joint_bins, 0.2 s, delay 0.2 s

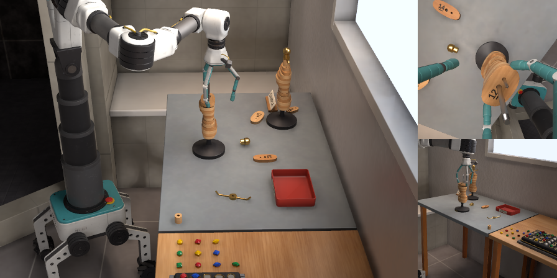R joints 65 82 -71 124 84 -87 -115, 431 -418 224, -1 1 -100, -92 40 2, 95, tips 0 -60 200, 44 24 199, -44 25 199. Torso joints 481. Base. Camera -366 -2156 1285, 34 77 -54, 91 -41 0

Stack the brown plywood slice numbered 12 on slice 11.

128 127 128 127 128 128 128 137 128 128 128 147 130 130 108 131 130 128 128 128 128
